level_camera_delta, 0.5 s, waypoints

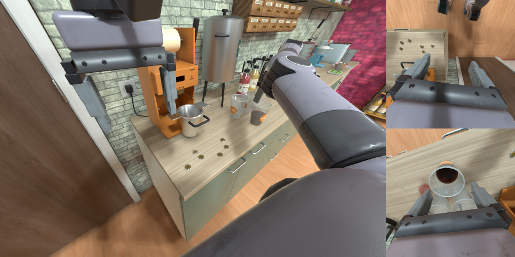R 345 275 591, -9 99 13, -84 0 -55, 94. L -87 113 184, 0 100 0, -89 0 -46, 94. Camera 435, 0 62 78, 100 0 0

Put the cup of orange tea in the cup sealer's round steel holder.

R508522503501500500500 L500500500
